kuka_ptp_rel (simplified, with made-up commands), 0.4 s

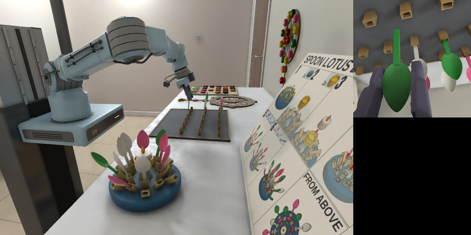R joints 29 74 88 118 113 -97 -60, 536 168 115, 33 0 -94, 0 100 0, 31. Torso joints 519. Camera 663 -674 315, -21 92 -33, 98 21 -4

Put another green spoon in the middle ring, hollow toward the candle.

PTP_REL {A1 12.18, A2 0.46, A3 2.29, A4 -3.21, A5 7.10, A6 -1.42, A7 -8.85}
GRIP(30.9)
